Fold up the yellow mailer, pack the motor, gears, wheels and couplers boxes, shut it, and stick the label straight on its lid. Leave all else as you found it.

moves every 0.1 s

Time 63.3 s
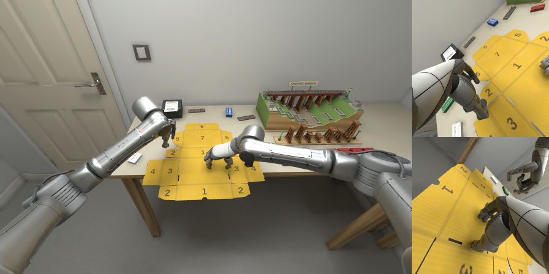C541 R514652373500599516401497515060t512513634i525590635m506589636r489589631e608587312 L460633393501599488475488404028t515480622i517419623m507453580r489456571e402605307

L496512505508534492500
Ri500497501 L497513503508534492500
L496512502508533492500
L494512502508533492500
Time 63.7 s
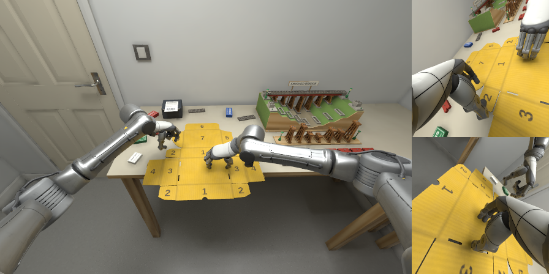C541 R514652373499599516401497515059t513514634i525589635m506589636r489589631e608587312 L459639394508600497430503429028t515480622i517419623m507453580r489456571e395603304

L493512502507533493500
Rt500502500 L493512501507534493500
L492513500507534492500
Rt500501500 L491513500507533492500
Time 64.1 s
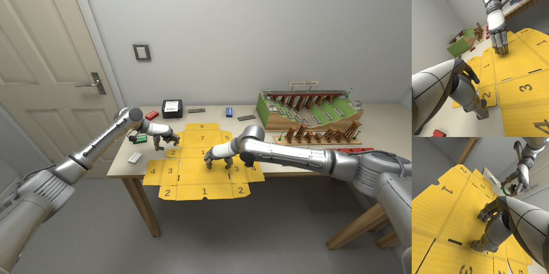C541 R514652373499599516401497515059t513514634i525589636m506589636r489589631e609587312 L456644395518598501405518473028t515480622i517419623m507453580r489456571e397599308

Ri500498500 L493509500506526494500
L498503499503513497500
hold
hold
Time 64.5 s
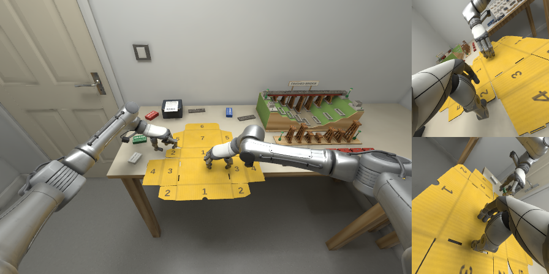C541 R514652373499599516401497515059t513514634i525589635m506589636r489589631e609587312 L455647395525597501403525497028t515480622i517419623m507453580r489456571e402596312

hold
L501510500
L501520500
Rt500500501 L501517499
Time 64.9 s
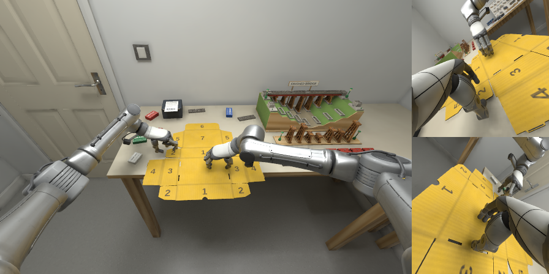C541 R514652373499599516401497515059t513514634i525589635m506589636r489589631e609587312 L455650395524597501403524497028t515480622i517419623m507453580r489456571e405597313

L501509499
L501506499
L501504499
L502501500
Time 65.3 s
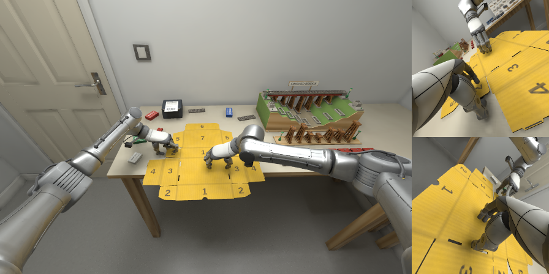C541 R514652373500599516401498515059t513514634i525588635m506589636r489589631e608587312 L455654395524597501403524497028t515480622i517419623m507453580r489456571e406598313

L505501500
Rt500499500 L506501500
L506500499
Lt500500501
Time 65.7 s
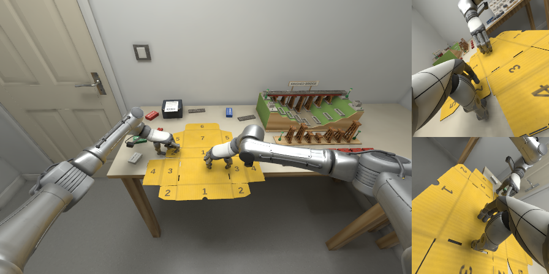C541 R514652373500599516401498515059t513514634i525588635m506589636r489589631e608587312 L457654396524597501403524497028t515480622i517419623m507453580r489456571e407598313

L502500499
Rt500499499 L502496499500500499500
L502492500500500497500t500499501
Rt500499499 L503489500500500496500
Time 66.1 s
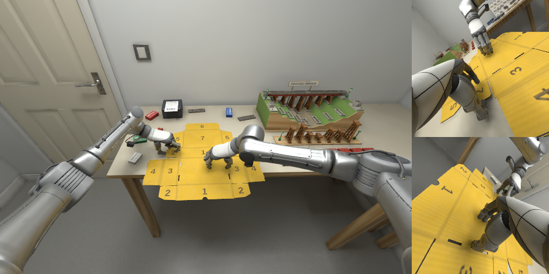C541 R514652373500599516401497515059t512513634i525588635m506589636r489589631e609587312 L458653395526597501403526497029t514481623i517419623m507453580r489456571e407598313

Rt500499500 L504487499500500494500
Ri500499500 L505485499500500492500t501497499
L506484499500500490500
L509485500501500488500t501496499
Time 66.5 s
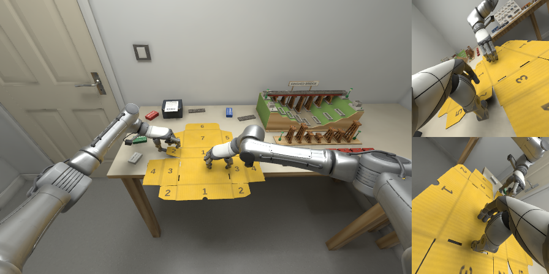C541 R514652373499599516401497515059t512513634i525588635m506589636r489589631e609587312 L460647395536593501407536497030t514482622i517419623m507453580r489456571e406598313

L511486500501500488500t501495499
Ri500500501 L512488499500500489500
Rt500499501 L513490499500500489500
L515492500500500492500t500498500
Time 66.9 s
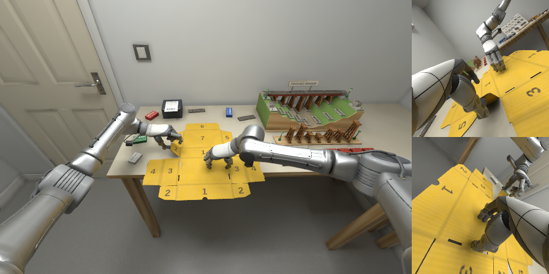C541 R514652373499599516401497515059t513513634i525588635m506589636r489589631e609587312 L465641396552585502415552497026t515478622i517419623m507453580r489456571e408600312

L515494500500500495500
L510497499
L504499499500500499500t500500501
hold
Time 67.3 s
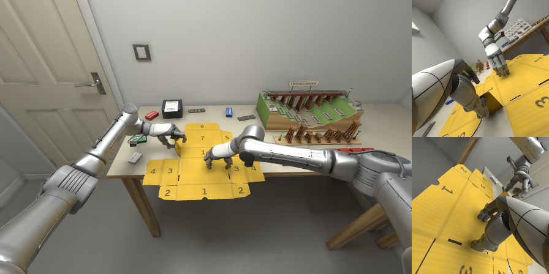C541 R514652373500599516401497515059t513514634i525588636m506589636r489589631e608587312 L469639396556583502417556497026t515478622i517419623m507453580r489456571e409601313

Lt500501500
Rt500498500 L502499500t500501500
Rt500497500 L508499500500500502500
L516500500500500504500
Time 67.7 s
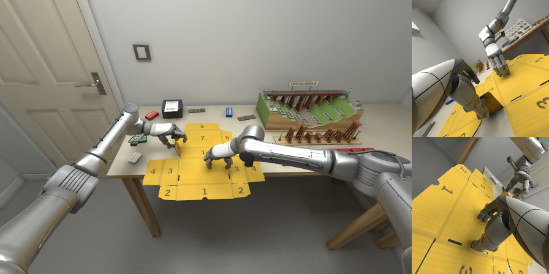C541 R514652373500599516401497515059t512514634i525588636m506589636r489589631e609587312 L470639396556583502417556497027t515479622i517419623m507453580r489456571e410601313

L523504500500500507500
Ri500501500 L528510500500500511500
Rt500497499 L530516501500500515500e517494509
L528520501499500516500t500501500e520492511
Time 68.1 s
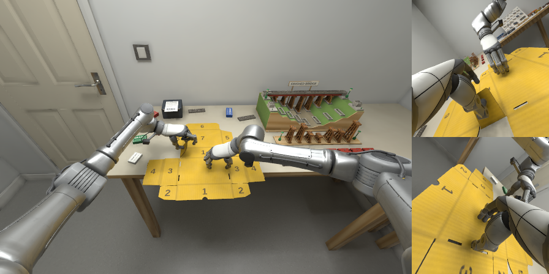C541 R514652373500599516401497515059t512514634i525588635m506589636r489589631e609587312 L481644396541591501409541497027t515479622i517419623m507453580r489456571e415600315

L521521500500500513500
L515519499500500509500
L507510500
Rt499497501i501500501 L502503499t500499500
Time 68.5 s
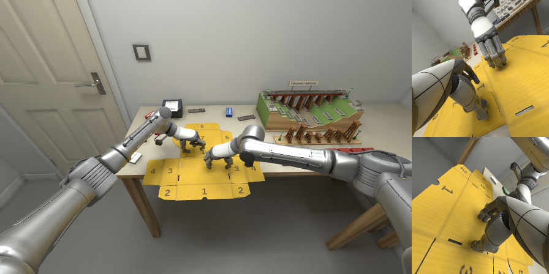C541 R514652373499599516401497515059t513513633i525589635m506589636r489589631e608587312 L487651397528596500404528497028t515480622i517419623m507453580r489456571e421599317

hold
hold
hold
L497498499
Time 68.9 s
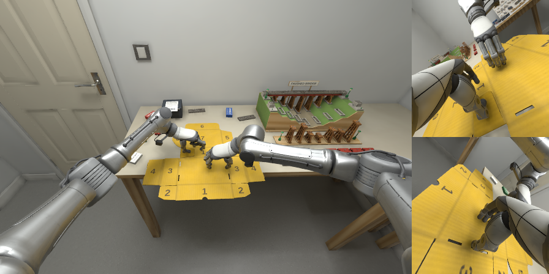C541 R514652373499599516401497515059t513514634i525588636m506589636r489589631e608587312 L488652397528596501404528497028t515480622i517419623m507453580r489456571e421599317

Rt499496500i500501500 L485487498
L472475498
L460479498500500500500
L456486498
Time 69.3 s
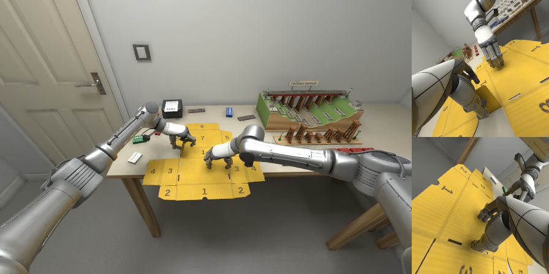C541 R514652373500599516401497515059t513514634i525588635m506589636r489589631e608587312 L474644396527596501404527497028t515479622i517419623m507453580r489456571e412598316

L464477499
L477467498
Rt499496500 L489476499
L497492499
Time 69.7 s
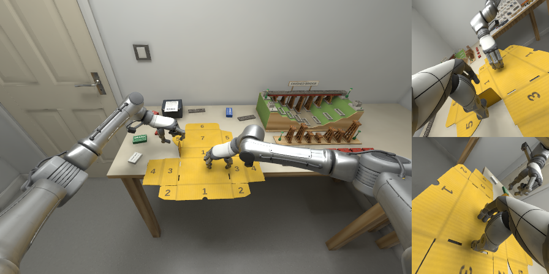C541 R514652373500599516401497515059t512513634i525588635m506589636r489589631e609587312 L465634396528596501404528497028t515479622i517419623m507453580r489456571e404594314

hold
Ri501502500 L501499500
hold
hold
Rt499495500 L501500499
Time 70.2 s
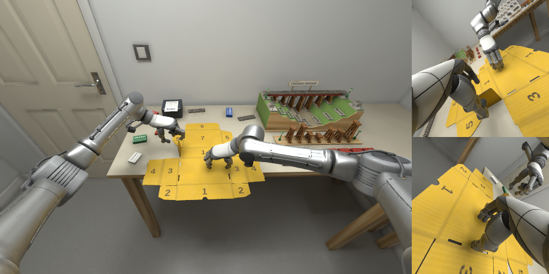C541 R514652373500599516401497515059t513514634i525589635m506589636r489589631e608587312 L465634396528596501404528497028t515479622i517419623m507453580r489456571e404594314

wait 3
Ri500502501 Lt500501501i500499502
Lt499506506i501492508m500499512r500501505
Lt496516511i503480512m499490533r499499526
Rt499495500 Lt495525510i505474509m499460550r498471554
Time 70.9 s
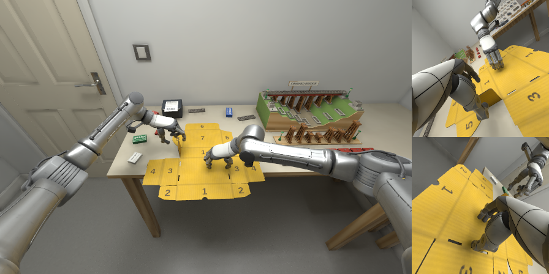C541 R514652373499599516401497515059t512513634i525588635m506589636r489589631e608587312 L465634396528596501404528497047t512490631i518404634m506450603r489458587e404594314

Lt496523505i507482504m500444542r498442554
Li504493500m501452521r500440533
Rt499494500 Lt499506499i503496499m501472503r501460508
Lt500503499m501485500r501482499
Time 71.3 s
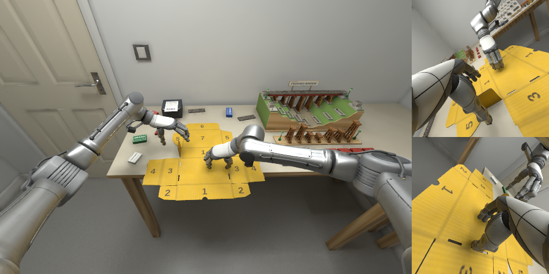C541 R514652373499599516401497515059t512513634i525588636m506589636r489589631e609587312 L465634396528596501404528497100t509508633i524390635m506395635r488396632e404594314

Lr501489499
Li501499500m500495501
hold
Lt500498501i500502501m500501500
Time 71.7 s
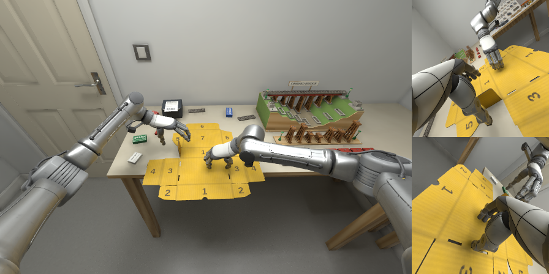C541 R514652373499599516401497515059t512513634i525588636m506589636r489589631e609587312 L465634396528596501404528497104t509510633i525388635m507387635r489387632e404594314

L498499495500494500500t501493501i500507501m500504500r500504500e488503492
L494498489500486500500t502489501i500511501m500508500r500507500
Ri501503501 L491497484500482500500t502488500i500512500m500510500r500510500
L491497483500482500500t502490500i500510500m500511500r500511500
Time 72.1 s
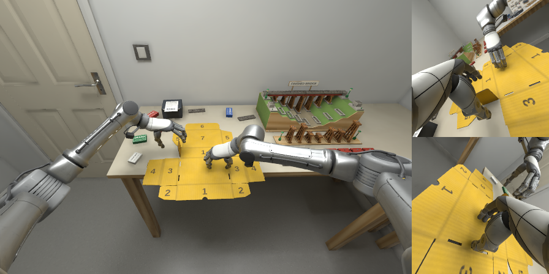C541 R514652373499599516401497515062t512511634i525588636m506589636r489589631e609587312 L462633391526596506406527477083t511498634i525401636m507397635r489396632e394598306

Ri501504500 L491497484500482500500t502491500i500509500m500511500r500511500
Rt500501500i501500500m500499500 L491498484500481500500i500509500m500511500r500511500
Rt501511499i500495499m500497499 L490498484500481499500t501495500i500503500m500505500r500509500
Rt501521498i499489499m500495499 L490498484500482499500t501496500i500503500m500505500r500504500
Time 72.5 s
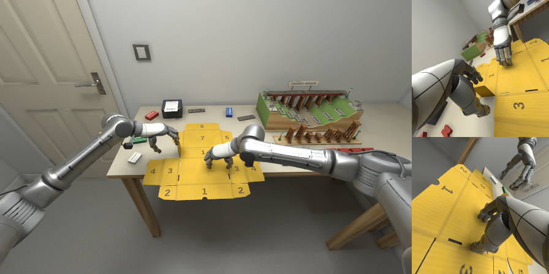C541 R514652373499599516401497515062t512510634i525589635m506587635r489589631e609587312 L458632385524596514417527452066t512490634i525409636m507408635r489409632e383604294

Rt502526497i499486499m500494499 L490497484500482500500t500501500i500499500m500501500r500503500
Rt501520498i499489499m500497499 L490497483500482500500t500489499i500507499m500504499
Rt499505500i500493500m500501500 L489497483500482500500t500499500i500501500m500502500
Rt497486502i500499501r500497500 L490498483500482500500t500494500i500503500m500503500e503522476
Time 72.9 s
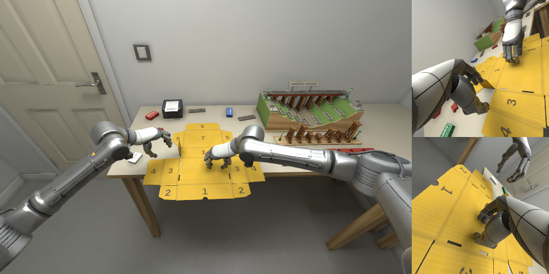C541 R514652373499599516401497515037t516531632i524586635m506583634r489589631e609587312 L453631378520596519431528433056t513484634i525413635m506411635r489410632e379610282

Rt497482502i501503501m500505501r499500500 L490498483500482500500t499503500i500498500m500501500
Rt497483501r500501500 L490498483500482500500
Rt497485500i501503500 L492505476502488499500t499506500i500495500m500496500r500496500
Rt498487500 L496516465505498498500t499507500i500494500m500493500r500494500
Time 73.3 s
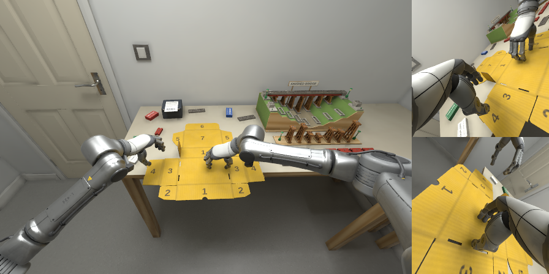C541 R514652373499599516401497515058t513514634i525589635m506588635r489589631e608587312 L448632368516595526450531419063t512488634i525409636m506410635r489409632e380620270

Rt498490500m500501500 L498522458506505496500
L499524455507507495500m500497500
L501528460507507495500
L504532468507508495500
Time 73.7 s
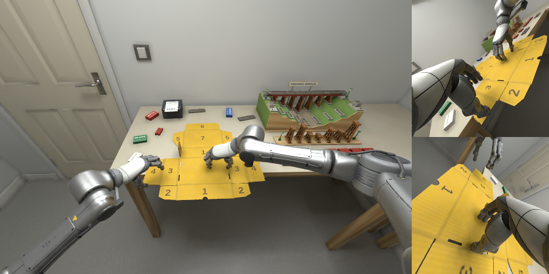C541 R514652374499599516401497515065t512508634i525589635m506589635r489590631e609587313 L448642351526590534445543429071t512493634i525406635m507405635r489405632e377625246

L510534481507508495500
Rt500499500 L517533493506507495500
Rt500500501 L526521502503506496500
Rt500501501 L533505507501505498500t500499500i500501500m500501500
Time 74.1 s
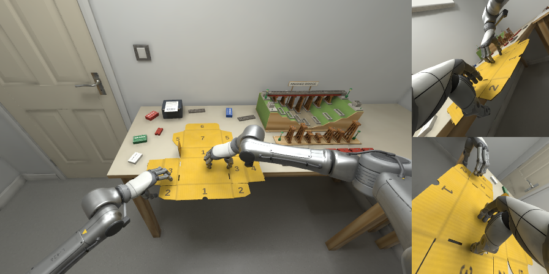C541 R514652374500599516401497515065t512508634i525589635m506589635r489590631e609587313 L458653349536585538441552438071t511493634i525406635m506405635r489405632e379628239

Rt500503501i500501501 L527487506500505500500t500498500r500503500
Rt501503500 L514472503501504500500t501490500i500505500m500502500r500506500
Rt501505500 L511470500501505499500t502475499i500511500m500505500
L513477499499506500500t503464496i499517499m500509499
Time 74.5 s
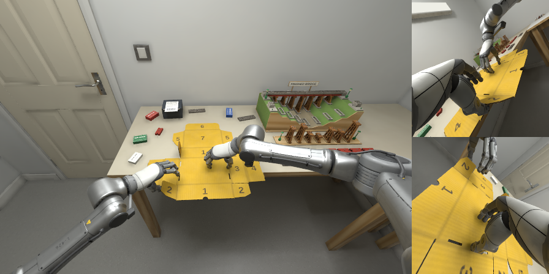C541 R514652374500599516401497515063t512509634i524588636m506589635r489590631e609587313 L465643350539585536437553443054t513481634i525413635m506409635r489410632e379627247

Rt501505500 L516483499498507501500t502468494i499516499m500509499e495491523
Rt501506499 L519487499498508502500t500482496i499509499m500505499e497490526
Rt501506499 L521492499497509504500t497518503i501494501m500502501r500505500e498489530
Rt501506499 L522495499496510505500t496524505i501495501m500504501r500509500e500488533
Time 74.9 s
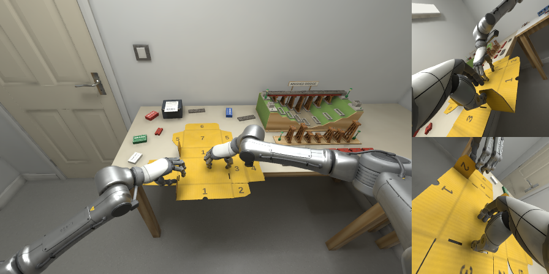C541 R514652374499599516401497515060t512513634i525589636m506589635r489590631e608587313 L472639349539588529429548448027t517463631i524424635m506416634r489411632e377622258

L523500499495509506500t495527504i501495501m500503501r500507500
Ri501501500 L523506500495508507500t498510501i500501500m500500501r500501500
L523511500495506508500t500499500i500502500m500502500r500501500
Rt500501501 L521515500495505508500t501492499m500501500r500505500
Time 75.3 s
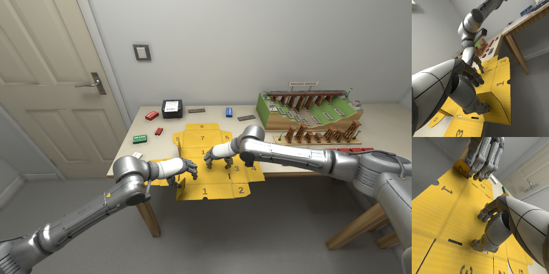C541 R514652374499599516401497515057t513515633i525589635m506589635r489590631e609587312 L483643348530594517418535455050t513486635i525421636m506419636r489418632e381620271

Rt500500501 L518518500496503508500t501487498i500504499m500503499r500507500
Ri501501501 L515519500497501506500t501488498i500504499m500502499r500502500
Rt500499501 L509514500498500504500t501489498i500505499m500503499
Rt500498500 Lt500492499i500504500m500503500
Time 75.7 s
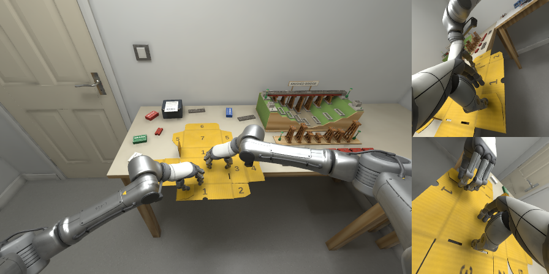C541 R514652374500599516401497516057t513516634i525589636m506589635r489590631e608587313 L487649348523597512414526455034t515473633i525425635m506422634r489421632e387622277

L500501500t499504501i500496501m500500501r500499500
Rt500497500 Lt499506502i500495501
Lt499508502
Rt499497500i501502500 Lt499507502
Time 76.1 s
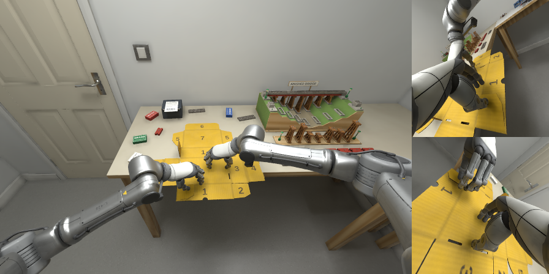C541 R514652374499599516401497515057t513515634i525588636m506589635r489590631e608587313 L487649348523597512414526455037t514475634i525421636m506421635r489421632e387622278

L493492499501500498500t499507501
Rt499496500 L485480499502500495500
L476477498504500493500
Rt499495500 L471481498504500492500t500501500
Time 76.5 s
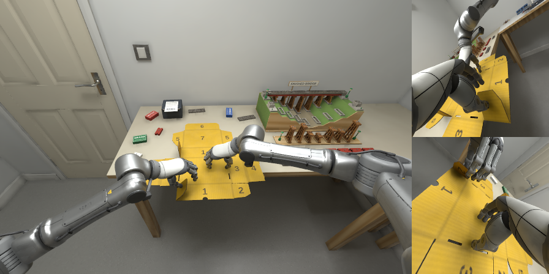C541 R514652374500599516401497516058t513515634i525588635m506589635r489590631e608587313 L480642348530594516417534456043t513481635i525421636m506421636r489421632e381618274

L468489498503500493500t500497500
L467496498502500495500
L477500498502500497500t501497499
Rt499496500 L491500500
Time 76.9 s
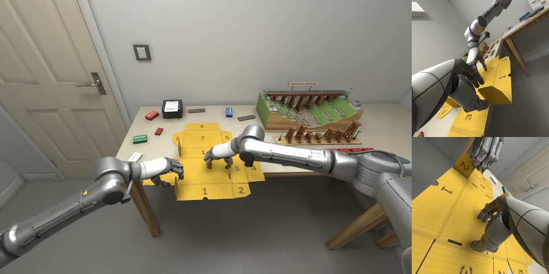C541 R514652374500599516401497515059t512513634i525588635m506589635r489590631e609587313 L469640347536591519419541458040t514478634i525421636m506421636r489421632e370611266

L499500500
Ri500503500
hold
hold
Re496511497
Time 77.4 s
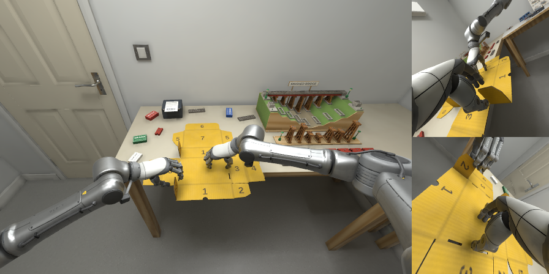C541 R514652374500599516401497515059t512513634i525588635m506589635r489590631e608587313 L469640347536591519419541458040t514477634i525421636m506421636r489421632e369610266

Rt499496501e493528490
Ri501503501e489539485
Re486542483
R502507499e482542482
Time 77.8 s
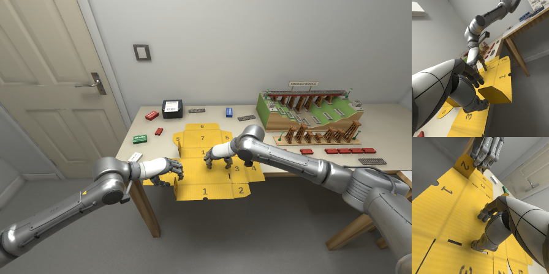C541 R514652374500599516401498515059t512513635i525588635m506589635r489590631e605600307 L469640347536591519419541458040t514477634i525421636m506421636r489421632e369610266

Re478542482
Re474540482
Rt499496499e474534484
Ri501504500
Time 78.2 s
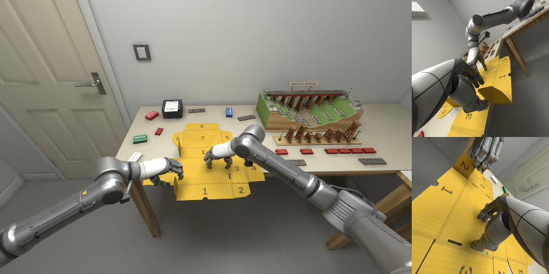C541 R514652374500599516401497515059t512513635i525588636m506589635r489590631e596616300 L469640347536591519419541458040t514477634i525421636m506421636r489421632e369610266

hold
Re496504498
hold
Rt500499500
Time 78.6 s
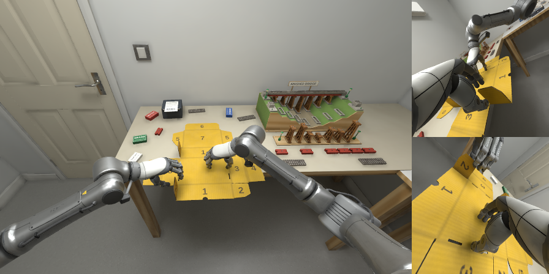C541 R514652374499599516401497515062t512511634i525589635m506589635r489590631e594617299 L469640347536591519419541458040t514477634i525421636m506421636r489421632e369610266

R505502499499499498500 L502492503499502501500t499503500i500496500m500496500r500496500
R511490499499498498500i501504501 L507474509499507502500t499507500i500493500m500493500r500493500
R522481499500498499500t500501500i501501501 L512467516499510505500t498509500i500491500m500491500r500491499
R537479500t500502500i500498500 L515478521499510510500
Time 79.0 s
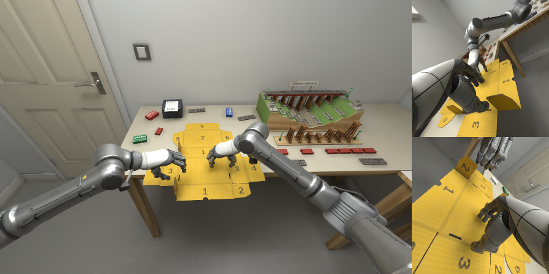C541 R519648373501599515401498513064t512511634i526593636m506589635r489590631e599614299 L472632351534593515414537464052t513483634i525415636m506415636r489414632e369602276

R541484497501502502500t500497500i499502499m500505500r500505500 L516491524500510513500
R532491490501508506500t499496500m500506500r500506500 L517498527500510515500
R522496484501513509500r500505500 L519504527501508515500
R517498482501515510500i500501500 L522511525502505514500
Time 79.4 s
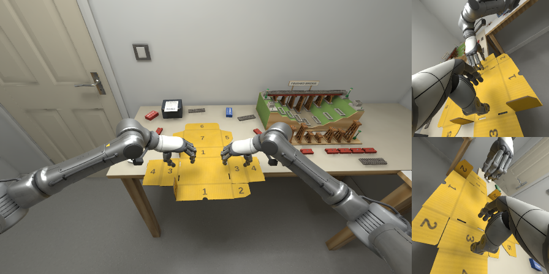C541 R532644370494598517403490524070t512508634i525594635m506594635r489595631e610615288 L478631362515598511404518477059t512487634i525412636m506412636r489411631e379594297

R515498481501515510500 L525518523503503513500
R515498480501515510500 L526525520503501511500
R515499480502515510500e504521458 L520531515503500508500
R516499480502515511500e500522456 L510536506
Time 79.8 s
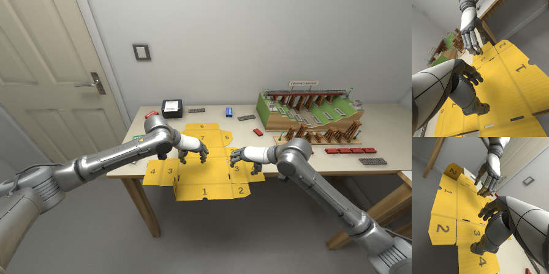C541 R538643363485597521412477542071t511507634i525594635m506595635r489595631e614624270 L487640371500599514402503481059t512487634i525412636m506412636r489411631e394596308

R516499480502515511500 L502534500
R515499480502515510500 L499526498
R515501480502514510500 L498516498501499500500
R514505481502513510500 L498508499
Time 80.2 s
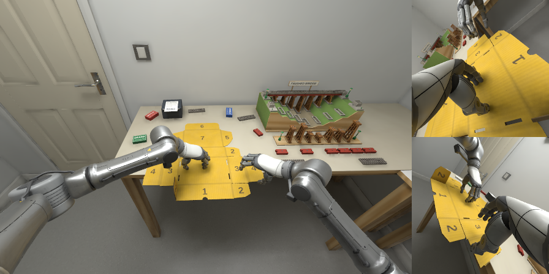C541 R546642354474592529431461561071t511507634i525594635m506595635r489595631e613632250 L488652373499599515402502480059t512487634i525412635m506412636r489411631e397601306

R508515485502508509500
R497530491504500508500 Li501499500
R492533496505496506500
R494518498503497503500
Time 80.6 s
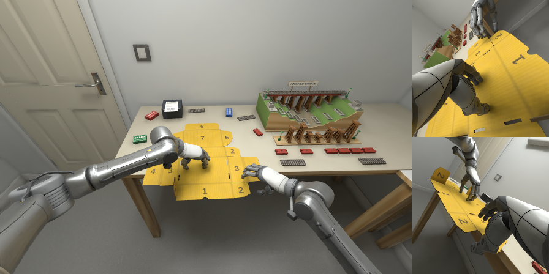C541 R546652350464586535439449561071t511507634i525594635m506595635r489595631e611635238 L488652373499599516402502480059t512487634i525412635m506412636r489411631e397601307

R498504499
Li500499501
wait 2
Li500498501
R499500501
